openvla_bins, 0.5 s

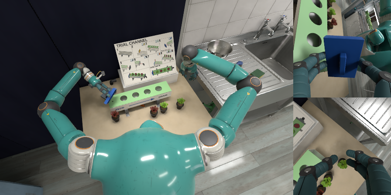R 260 -131 913, 23 36 90, 87 35 -36, 18, tips 0 -18 145, 12 17 146, -12 17 146. L -229 -17 901, 73 68 11, 7 8 -99, 64, tips 0 42 145, 12 -40 147, -12 -40 146. Base. Camera 933, -2 -59 -81

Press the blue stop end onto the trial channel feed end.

128 128 128 128 128 128 36 128 128 128 128 128 128 128 128 128 90 151 135 84 121 73 100 128 128 128 128 128 128 128 128 128 128 128 128
